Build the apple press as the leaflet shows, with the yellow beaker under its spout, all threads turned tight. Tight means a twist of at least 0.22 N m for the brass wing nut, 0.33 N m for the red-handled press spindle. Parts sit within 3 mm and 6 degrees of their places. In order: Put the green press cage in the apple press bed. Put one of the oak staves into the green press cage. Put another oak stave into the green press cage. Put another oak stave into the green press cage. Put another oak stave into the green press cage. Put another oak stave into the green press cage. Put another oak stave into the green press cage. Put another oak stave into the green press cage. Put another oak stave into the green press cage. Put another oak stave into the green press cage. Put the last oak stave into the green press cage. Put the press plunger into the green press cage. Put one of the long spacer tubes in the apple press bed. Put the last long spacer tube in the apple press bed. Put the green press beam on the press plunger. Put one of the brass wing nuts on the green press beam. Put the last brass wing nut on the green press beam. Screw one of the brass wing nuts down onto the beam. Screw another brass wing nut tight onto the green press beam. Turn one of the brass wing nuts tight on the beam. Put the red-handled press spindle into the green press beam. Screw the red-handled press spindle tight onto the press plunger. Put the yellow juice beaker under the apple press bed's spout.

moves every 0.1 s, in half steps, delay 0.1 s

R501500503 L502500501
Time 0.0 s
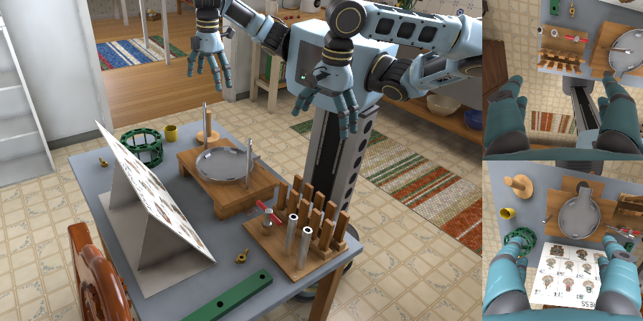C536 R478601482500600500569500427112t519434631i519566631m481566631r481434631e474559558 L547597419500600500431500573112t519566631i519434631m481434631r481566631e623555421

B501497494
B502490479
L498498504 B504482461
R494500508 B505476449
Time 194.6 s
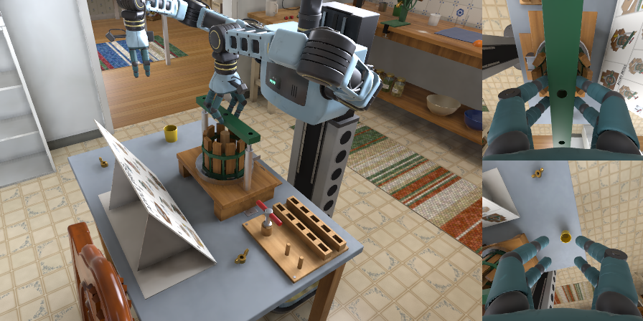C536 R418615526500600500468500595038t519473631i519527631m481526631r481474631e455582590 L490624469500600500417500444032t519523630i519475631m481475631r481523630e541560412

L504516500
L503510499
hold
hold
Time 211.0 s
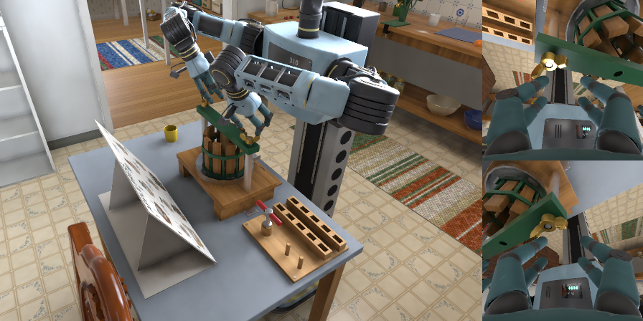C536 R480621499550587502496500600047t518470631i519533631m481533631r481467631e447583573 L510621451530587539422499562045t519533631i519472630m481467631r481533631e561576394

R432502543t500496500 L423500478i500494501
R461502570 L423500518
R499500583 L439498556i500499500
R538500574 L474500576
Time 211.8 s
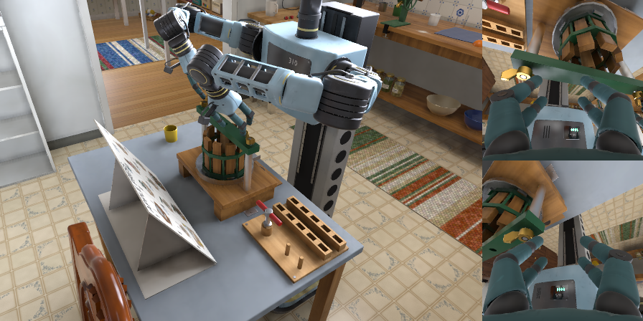C536 R476621510550587501497500600051t519465631i519533631m481533631r481467631e451586584 L499621456531587539422500562053t519533631i519464631m481467631r481533631e550576399

R519500420 L572500457
R479500424 L543500430
R444500444t500497501 L506500420i500497500
R427502480 L467502429i500495501
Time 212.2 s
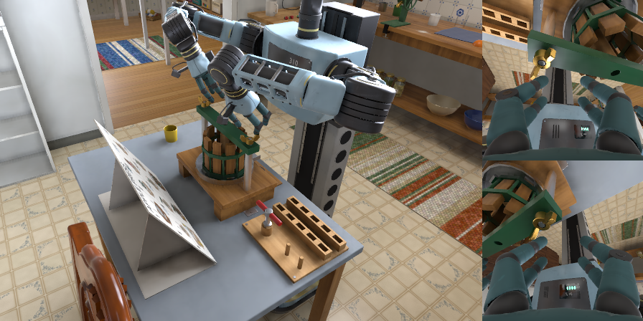C536 R482621500550587502496500600046t518471630i519533631m481533631r481467631e448583574 L510621453530587539422500562045t519533631i519472630m481467631r481533631e560576395

R425502519t500496501 L436502455i500494501
R443502554 L422502493i500495501
R474500579 L426500534i500497500
R514500582 L453498564e437488530
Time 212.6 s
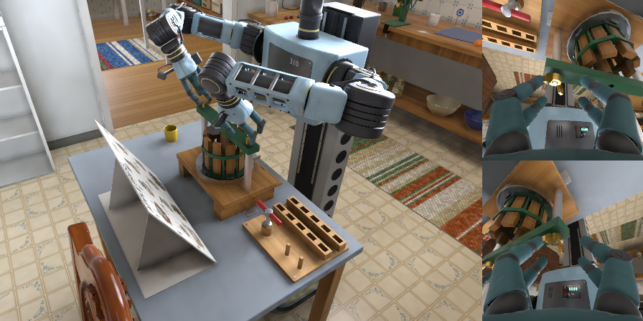C536 R471621499550586502496500600051t518466631i519533631m481533631r481467631e448584574 L503621444531586540422500562052t519533631i519465632m481467631r481533631e557578395

R551500567 L489498582i500502499e458486523
R575500533 L527498577i500504499e492488507
R582500493t500503499 L561500557i500506500e523492491
R570498457t500503499 L579500521i500506500
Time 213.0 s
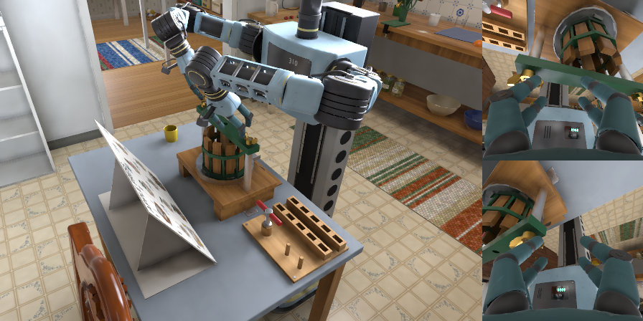C536 R475622510550587501497500600052t519464631i519533631m481533631r481467631e451586584 L498621454531587539422500562054t519533631i519462631m481467631r481533631e549576399

R542498429t500502499 L581500479i500504500
R503498420 L563500445
R466500428t500499501e481492433 L529500423
R437502456t500497501e490496463 L491502423i500496501
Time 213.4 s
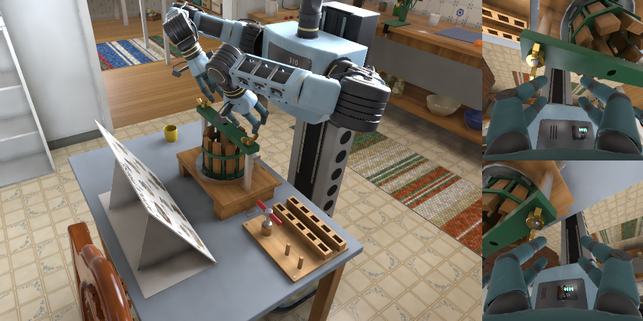C536 R482621502550587502496500600047t519470630i519533631m481533631r481467631e448584576 L509621455530587539422500562045t519533631i519472630m481467631r481533631e558576395

R421502495e499498493 L452502437i500495501
R429502533t500497501 L431502468i500494501
R451500567 L421500508
R490500580t500499500 L436500545i500498500
